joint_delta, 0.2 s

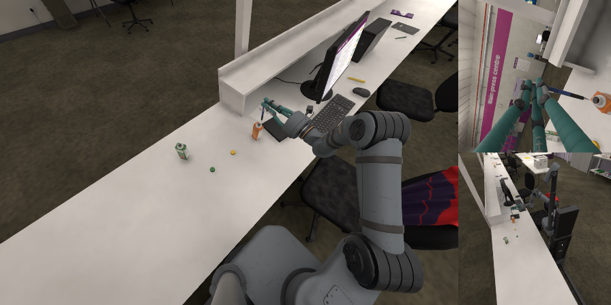R joints 5 -48 57 106 106 94 14, 498 526 278, 5 100 1, 86 -4 -50, 12. Torso joints 736. Base. Head 47 59. Camera -14 218 804, 35 38 -86, 73 -68 0

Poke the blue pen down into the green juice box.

R501499517488497514491489
